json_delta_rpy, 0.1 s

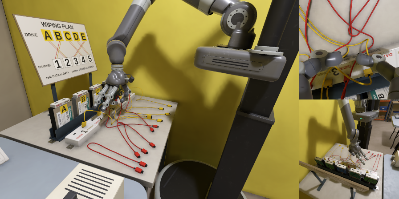R 482 257 117, -10 4 -99, 1 100 4, 21, tips 0 -23 158, 30 124 157, 0 21 160, -30 125 157. Base. Camera -54 755 454, 52 -76 -39, -80 -59 8

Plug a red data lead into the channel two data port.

{"arm": {"position": {"x": -2.0, "y": 1.3, "z": -0.2}, "rotation": {"roll": 0.0, "pitch": 0.0, "yaw": 1.2}}}
